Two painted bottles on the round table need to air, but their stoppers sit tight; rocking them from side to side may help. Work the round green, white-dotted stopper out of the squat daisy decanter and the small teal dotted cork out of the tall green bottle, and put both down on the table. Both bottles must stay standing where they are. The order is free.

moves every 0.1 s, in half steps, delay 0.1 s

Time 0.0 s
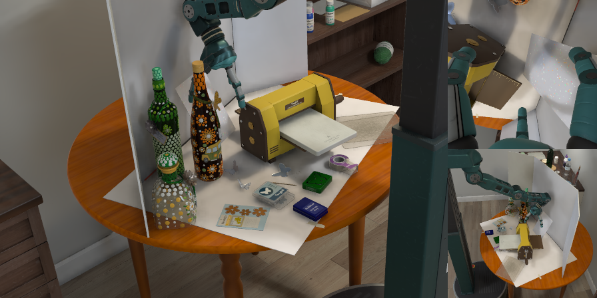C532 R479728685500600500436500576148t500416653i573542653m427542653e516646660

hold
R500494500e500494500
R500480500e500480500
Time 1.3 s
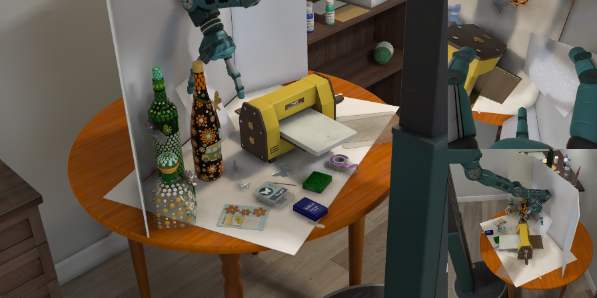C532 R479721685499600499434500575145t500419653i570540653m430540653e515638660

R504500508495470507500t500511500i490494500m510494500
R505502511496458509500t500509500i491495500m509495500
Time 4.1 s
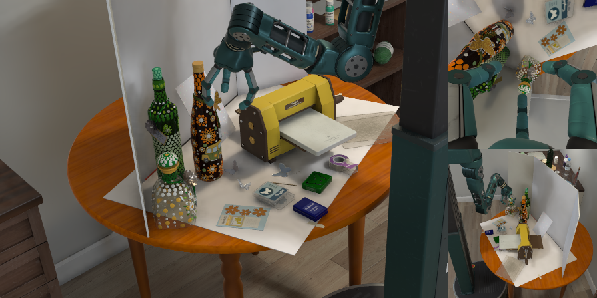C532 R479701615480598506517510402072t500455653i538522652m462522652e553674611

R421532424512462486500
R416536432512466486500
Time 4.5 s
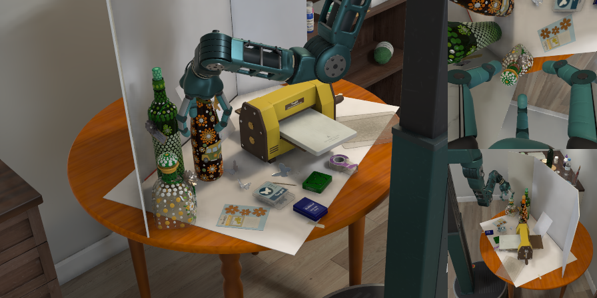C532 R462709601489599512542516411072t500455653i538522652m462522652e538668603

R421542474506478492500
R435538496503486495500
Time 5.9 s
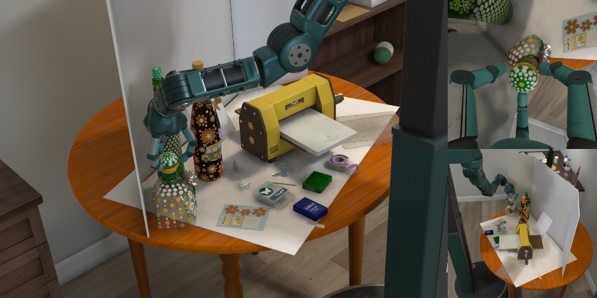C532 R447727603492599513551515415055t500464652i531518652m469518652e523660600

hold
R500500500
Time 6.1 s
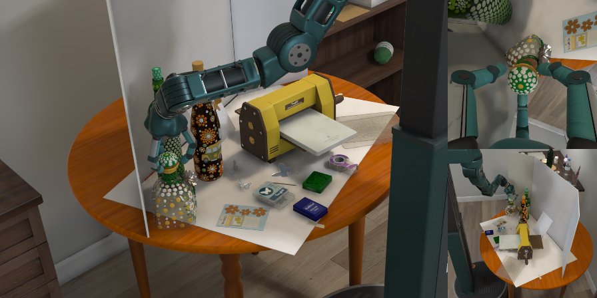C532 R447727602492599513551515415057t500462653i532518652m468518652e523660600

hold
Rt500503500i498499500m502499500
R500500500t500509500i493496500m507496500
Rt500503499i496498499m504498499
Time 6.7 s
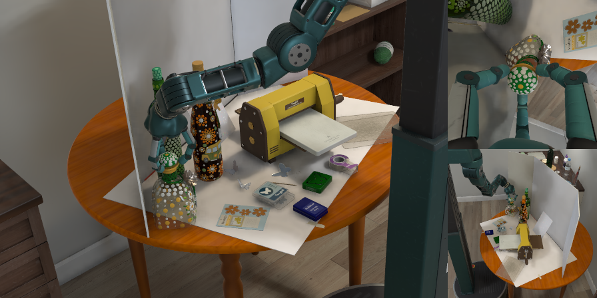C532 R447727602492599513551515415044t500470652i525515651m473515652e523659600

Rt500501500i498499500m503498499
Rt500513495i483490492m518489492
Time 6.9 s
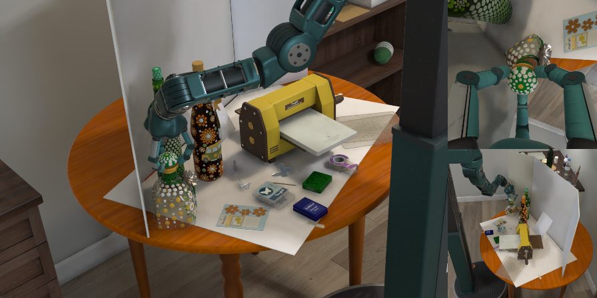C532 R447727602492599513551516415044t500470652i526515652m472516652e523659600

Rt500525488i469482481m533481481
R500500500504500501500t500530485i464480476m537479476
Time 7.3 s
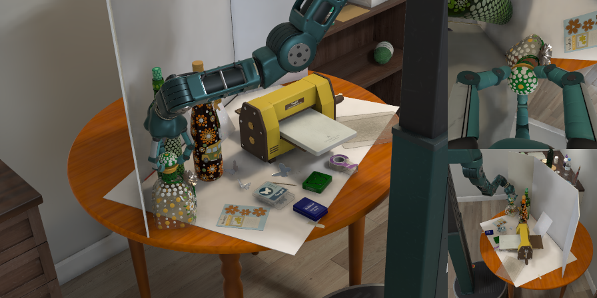C532 R447727602491598515551518416040t500472651i523514651m475514651e523659599

R504502498519500511500i466481477
Ri467481478m535480478
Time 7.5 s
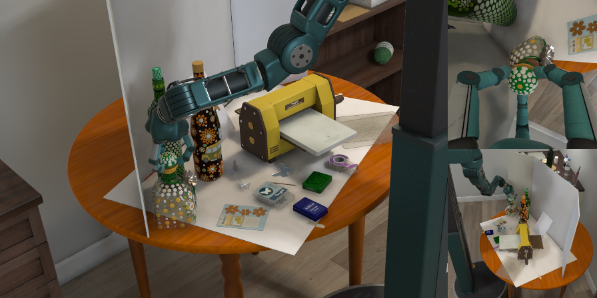C532 R447727602484596525549529418039t500472651i523513650m475514651e524660597

hold
hold
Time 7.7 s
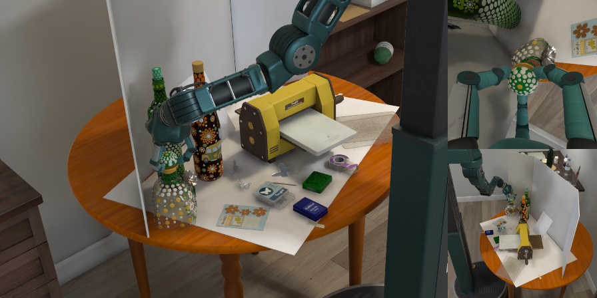C532 R447727602484595525549530418039t500472651i523513650m475514651e524659597

R501496503497500498500t500526487i469482481m532481481
R501486503493500495500t500525488i471483483m530482482
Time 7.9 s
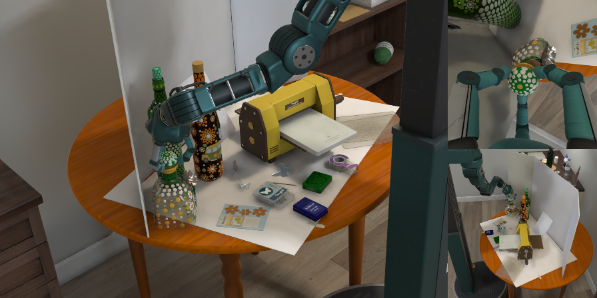C532 R447727602484596525549530418039t500472651i523513650m475514651e524660597

R502476501493500495500t500524489i472484484m529483484
R500470500t500523490i473485485
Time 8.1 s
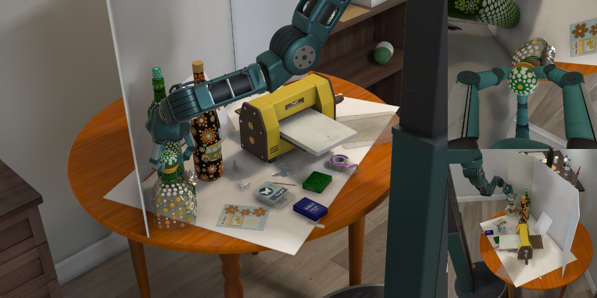C532 R447725602486596523550527418039t500471651i523513650m475514651e525660598

R501468498498500499500i474485485m528484485
R504470498t500522490i474485486m527484485
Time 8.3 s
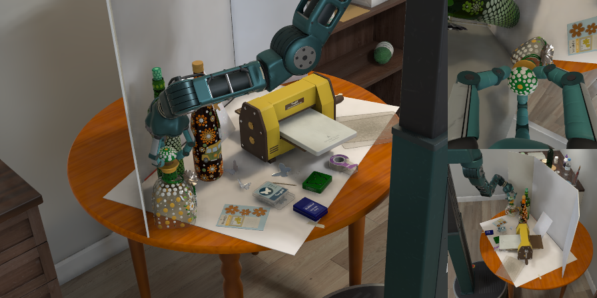C532 R447722602486597522550526417039t500471651i523513650m475514651e525661598

R504482498i475485486m527484486
R501494498
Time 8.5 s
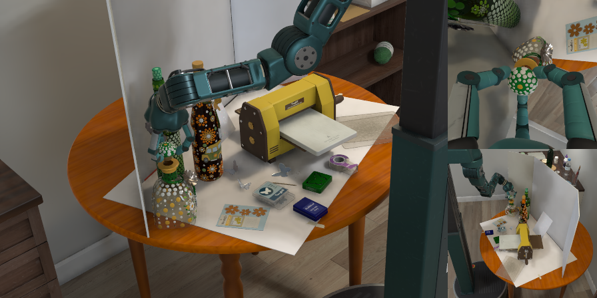C532 R448719602487597521550525417039t500471651i523513650m475514651e526661598

hold
hold
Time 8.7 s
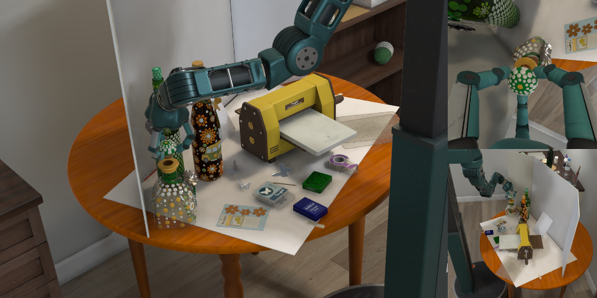C532 R448719602487597521550525417039t500471651i523513650m475514651e526661598

R528496490496502495500
R559494485491504492500
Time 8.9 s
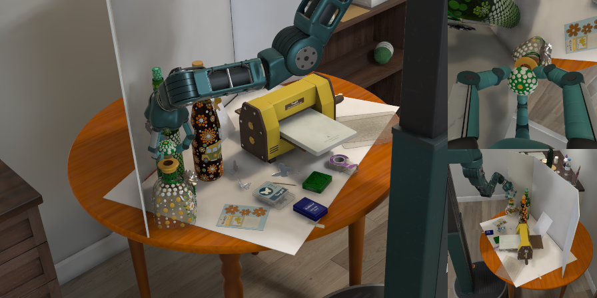C532 R448718601487597521550525417039t500471651i523513650m475514651e527662599

R579502501487500491500t500521491i476486487m526484486
R586518523484496491500
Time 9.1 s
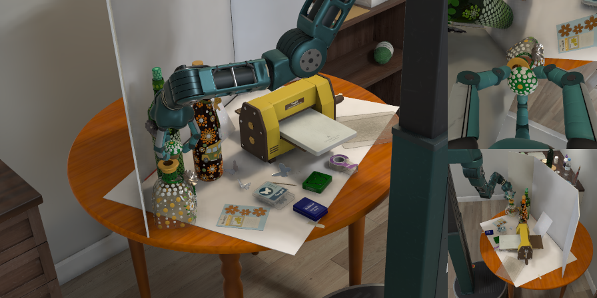C532 R458718600491598516550518416039t500471651i523513650m475514651e533666601

R583546535488492496500
R572570537493488503500
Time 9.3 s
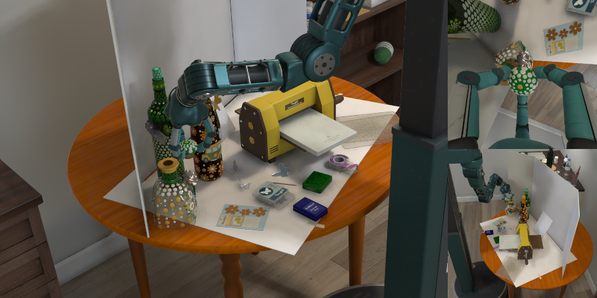C532 R465721603493599512552514416039t500471651i523513651m475514651e542670605

R557584537501488506500
R542588538508494510500
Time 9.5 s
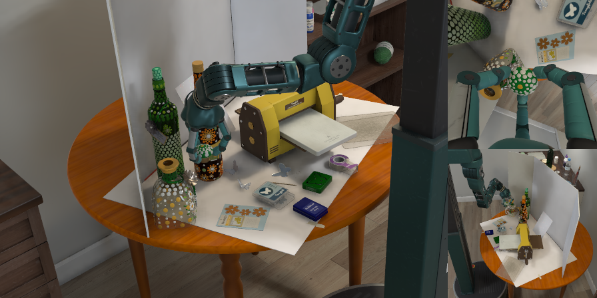C532 R473731608490599510556514419039t500471651i523513651m475514651e551673609

R522592542513504509500
R504592544515510506500
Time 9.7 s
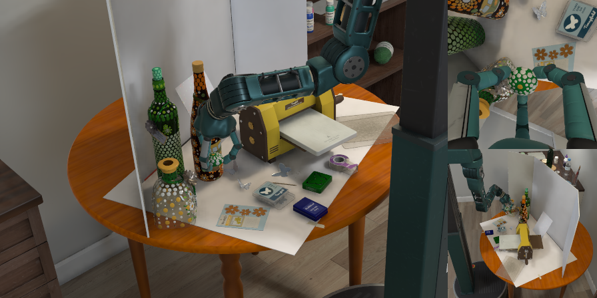C532 R476739611487598513556518419039t500471651i523513651m475514651e555674610

R489588536514510505500
R487584523509508504500
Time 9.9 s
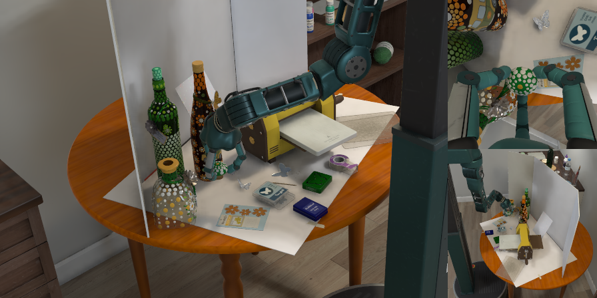C532 R476749616486597519552524418039t500471651i523513651m475514651e550673609

R495570511m526484486
R502552504m526484486
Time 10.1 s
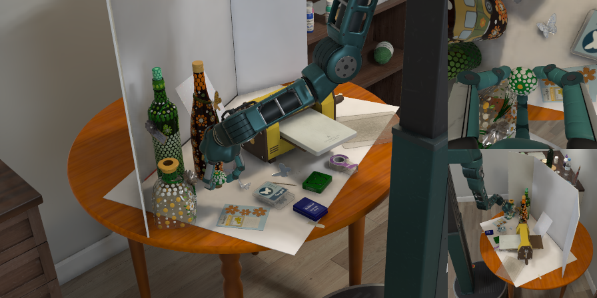C532 R474757618485596522550526418039t500471651i523513651m475514651e544671607

R504536501m525484486
R503522499t500521490m525484486
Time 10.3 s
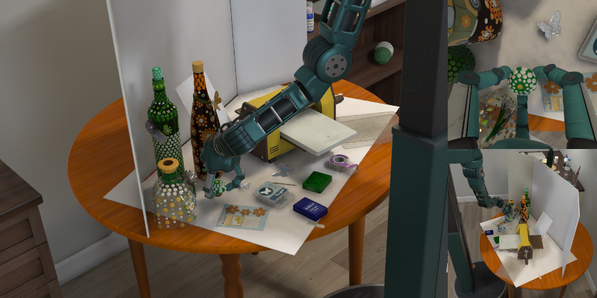C532 R475763618485596522550527418039t500471651i523513651m475514651e540670606

Rm525484486
Rm525484486
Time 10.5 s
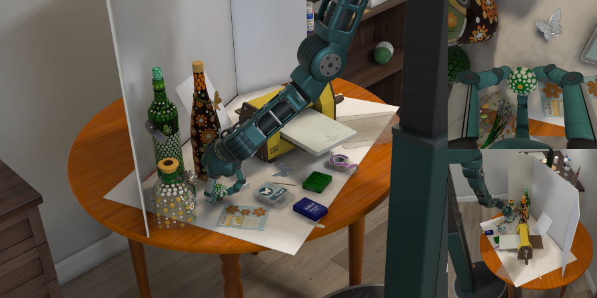C532 R475764618485596522550527418039t500471651i523513651m475514651e539669606

R500500500m525484486
Rm525484486
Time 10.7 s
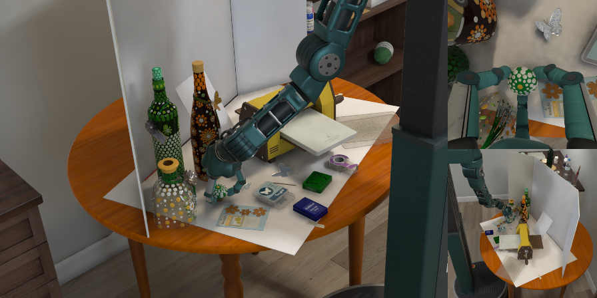C532 R475764618485596522550527418039t500471651i523513651m475514651e539669606

Rt500516493i481489491m520487491
R500500500t500506498i493496498m507495498
Rt500499500i500500501m500500501
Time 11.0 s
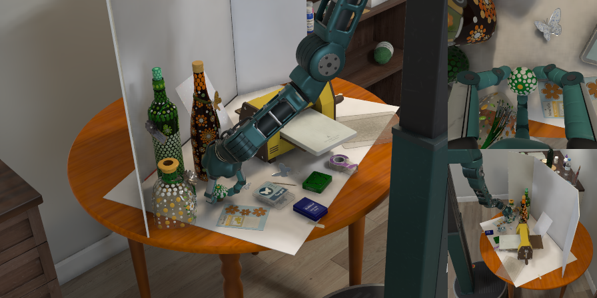C532 R475764618485596522550527418041t500471651i524514651m475515651e539669606

Rt500499500i501500500m499500500
Rt500499499i501500499m499501499
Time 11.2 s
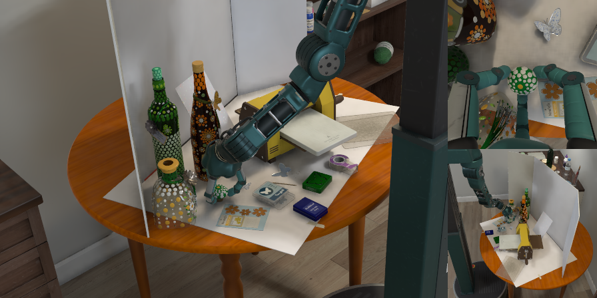C532 R475764618485596522550527418044t500469652i525514652m473515652e539669606

Rt500498500i501501499m499501499
Rt500494500i506503500m495503500
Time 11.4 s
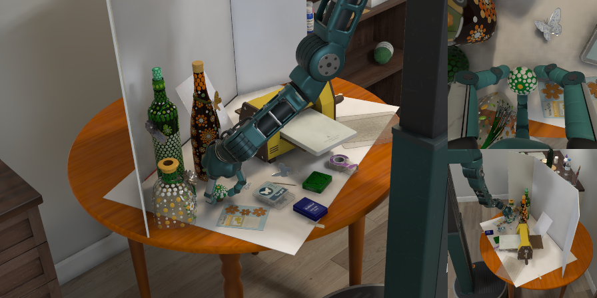C532 R475764618485596522550527418045t500468651i526515651m473516651e539669606

R500500500t500493501i508504501m494503501
hold
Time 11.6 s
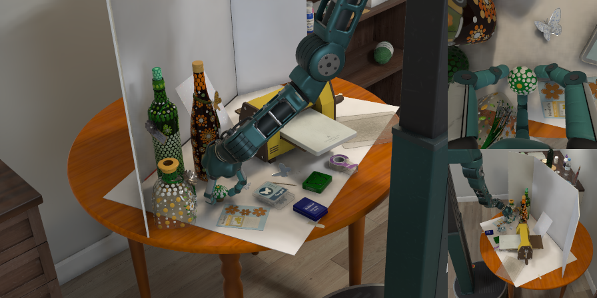C532 R475764618485596522550527418054t500464652i530517651m469518652e539669606

Ri504502501
R500498500
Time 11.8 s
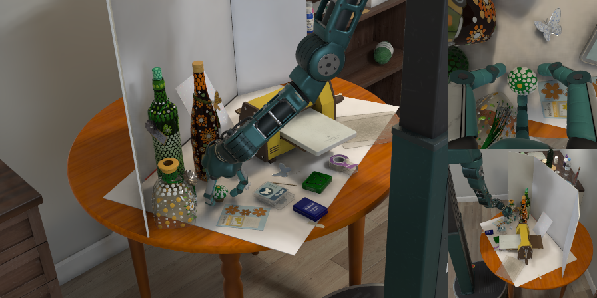C532 R475764618485596522550527418059t500462652i533519652m467519652e539669606

R500490500m499501500
R500480500
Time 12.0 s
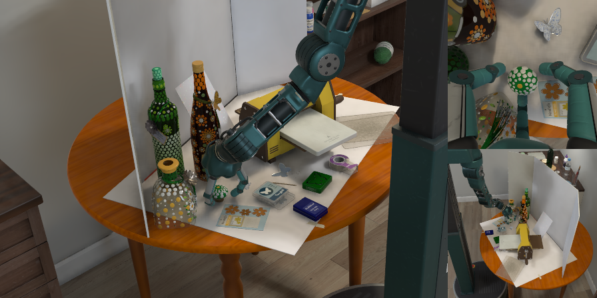C532 R475764618485596522550527418060t500462652i533519652m467519652e540670606

R500464500
R503448499
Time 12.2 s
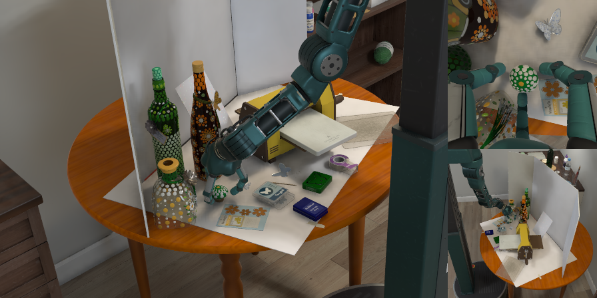C532 R475760618485596522550527418060t500462652i533519652m466519652e543671607

R505430496501496498500
R510416490503492499500
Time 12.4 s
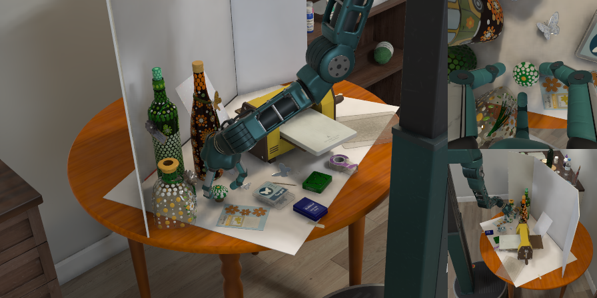C532 R475753618485596522551527418061t500462652i533519652m466519652e549673609

R514406483503486502500
R521402480503482502500
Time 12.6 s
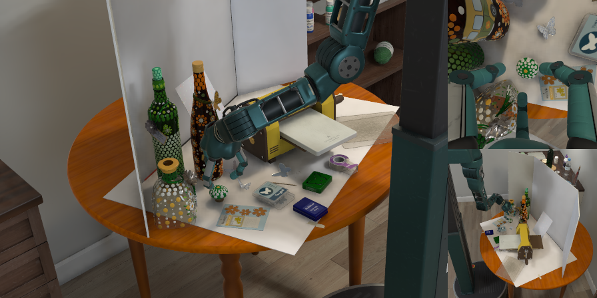C532 R477743616484596523554528421061t500462652i533519652m466519652e555674610

R516398484503484502500
R506398492504490501500
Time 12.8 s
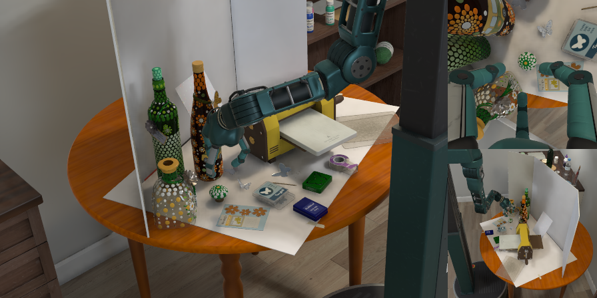C532 R479732614481596523559529425061t500462652i533519652m466519652e561675612

R489398502503498499500
R476398510499504497500
